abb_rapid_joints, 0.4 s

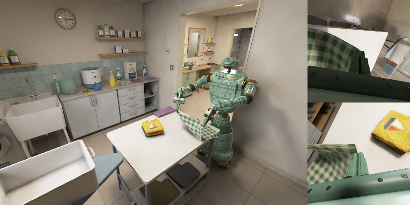R joints 76 9 -40 46 66 -71 -168, 765 -123 1012, 62 31 -72, 46 -89 1, 2. L joints 88 21 -89 57 67 -57 -26, 758 179 973, 70 -2 -71, 71 0 70, 2. Torso joints 329. Base. Camera 1722 728 1637, -57 -72 -40, -78 62 -2
T_ROB_R: MoveAbsJ [76.1,9.1,-40.2,46.0,66.0,-70.8,-168.1], vmax, fine, tool0;
T_ROB_R: g_MoveTo 1.9;
T_ROB_L: MoveAbsJ [87.9,21.0,-89.2,56.6,67.2,-56.9,-25.6], vmax, fine, tool0;
T_ROB_L: g_MoveTo 2.1;
Set_torso [328.7];
Set_base [0.0,0.0,0.0];

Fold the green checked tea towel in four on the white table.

T_ROB_R: MoveAbsJ [76.7,9.0,-40.0,45.4,66.2,-71.2,-168.1], vmax, fine, tool0;
T_ROB_R: g_MoveTo 0.0;
T_ROB_L: MoveAbsJ [87.8,21.0,-89.2,56.7,67.0,-56.9,-25.3], vmax, fine, tool0;
T_ROB_L: g_MoveTo 2.5;
Set_base [0.0,-0.1,0.0];
